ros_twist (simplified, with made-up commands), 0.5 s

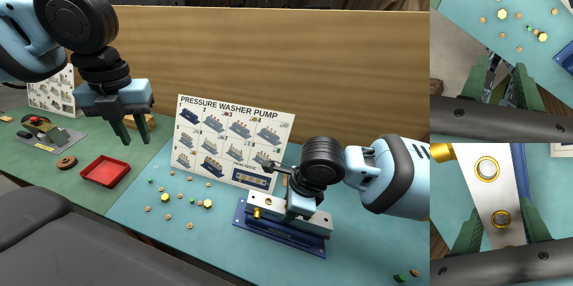R 413 -92 108, 0 0 -100, 100 0 0, 44. L 348 281 313, 0 -1 -100, 43 -90 0, 32. Base. Camera 156 28 546, 69 25 -68, 34 -94 0

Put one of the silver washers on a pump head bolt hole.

right_twist: {linear: {x: 0.000, y: 0.000, z: -0.006}, angular: {x: 0.00, y: 0.00, z: 0.00}}
right_gripper: {position: 0.062}
left_twist: {linear: {x: 0.000, y: 0.000, z: 0.000}, angular: {x: 0.00, y: 0.00, z: 0.00}}
left_gripper: {position: 0.032}
cmd_vel: {linear: {x: 0.000, y: 0.000}, angular: {z: 0.000}}
